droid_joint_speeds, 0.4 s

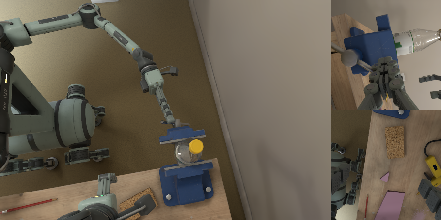R joints -13 137 31 74 133 -110 11, 467 -404 220, 0 0 -100, 0 -100 0, 116. L joints 78 23 -70 85 -48 23 -143, 643 -180 102, 21 -98 0, 0 0 100, 0. Torso joints 207. Camera 563 -340 725, 11 29 -95, 98 -17 6

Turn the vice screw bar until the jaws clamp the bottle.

[-0.01, 0.00, 0.00, -0.01, 0.00, 0.00, -0.01, 0.00, -0.40, 0.03, 0.04, 0.14, -0.12, -0.09, -0.23, 1.00, -0.001]
